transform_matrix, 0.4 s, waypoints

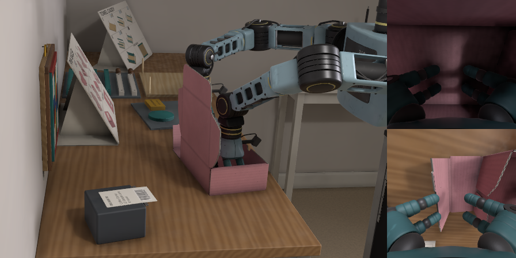R 515 -184 67, -2 9 -100, -18 98 10, 37, tips 19 -26 111, 19 27 112, -19 27 112, -19 -26 111. L 471 54 -4, 0 0 -100, -18 98 0, 35, tips 19 25 110, 19 -25 110, -19 -25 110, -19 25 110. Base. Camera 814 1454 661, -16 -93 -34, -99 15 6
right matrix: -0.983 -0.180 -0.016 0.515 -0.181 0.979 0.094 -0.184 -0.001 0.095 -0.995 0.067; gripper: 0.037; thumb: 0.019 -0.026 0.111; index: 0.019 0.027 0.112; middle: -0.019 0.027 0.112; ring: -0.019 -0.026 0.111
left matrix: -0.983 -0.185 0.001 0.471 -0.185 0.983 -0.001 0.054 -0.001 -0.001 -1.000 -0.004; gripper: 0.035; thumb: 0.019 0.025 0.110; index: 0.019 -0.025 0.110; middle: -0.019 -0.025 0.110; ring: -0.019 0.025 0.110
base: 0.000 0.000 0.000

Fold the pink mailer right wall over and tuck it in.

right matrix: -0.982 -0.186 -0.026 0.516 -0.188 0.975 0.119 -0.185 0.003 0.122 -0.993 0.063; gripper: 0.040; thumb: 0.019 -0.030 0.114; index: 0.019 0.030 0.114; middle: -0.019 0.030 0.114; ring: -0.019 -0.030 0.114
left matrix: -0.983 -0.184 -0.003 0.470 -0.184 0.983 0.001 0.056 0.002 0.002 -1.000 -0.012; gripper: 0.040; thumb: 0.019 0.029 0.113; index: 0.019 -0.031 0.113; middle: -0.019 -0.030 0.113; ring: -0.019 0.029 0.113
